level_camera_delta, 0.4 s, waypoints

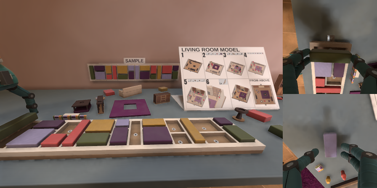R 653 177 276, 1 100 -1, 41 0 91, 52, tips 0 -35 146, 12 34 147, -12 34 147. L -348 159 231, 1 100 1, -3 -1 100, 95, tips 0 58 146, 12 -54 147, -12 -54 147. Base. Camera 228, 0 33 94, 100 0 0

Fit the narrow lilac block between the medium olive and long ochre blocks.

R496521504500500500486t500508500i500492500m500492500 L500526501500500500485t500483501i500513500m500513500 B500500500
